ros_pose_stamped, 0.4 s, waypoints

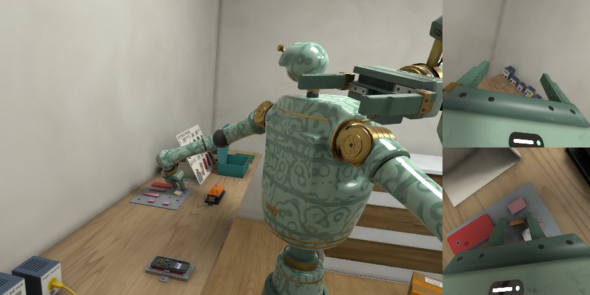R 310 -629 22, -43 -30 -85, -59 81 1, 42. L 394 482 594, 100 -3 -7, -2 -99 16, 110. Base. Camera 666 784 608, -37 -90 -24, -93 36 6
right_pose: {position: {x: 0.3105, y: -0.6292, z: 0.0216}, orientation: {x: 0.299, y: -0.914, z: 0.079, w: 0.262}}
right_gripper: {position: 0.0423}
left_pose: {position: {x: 0.3944, y: 0.4818, z: 0.5944}, orientation: {x: 0.730, y: 0.047, z: 0.679, w: 0.063}}
left_gripper: {position: 0.1100}
base: {forward: 0.0000, left: 0.0000, turn_left: 0.000}

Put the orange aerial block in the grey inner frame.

right_pose: {position: {x: 0.3106, y: -0.6291, z: 0.0220}, orientation: {x: 0.295, y: -0.916, z: 0.079, w: 0.262}}
right_gripper: {position: 0.0263}
left_pose: {position: {x: 0.3941, y: 0.4819, z: 0.5944}, orientation: {x: 0.730, y: 0.048, z: 0.679, w: 0.062}}
base: {forward: 0.0001, left: 0.0001, turn_left: 0.000}
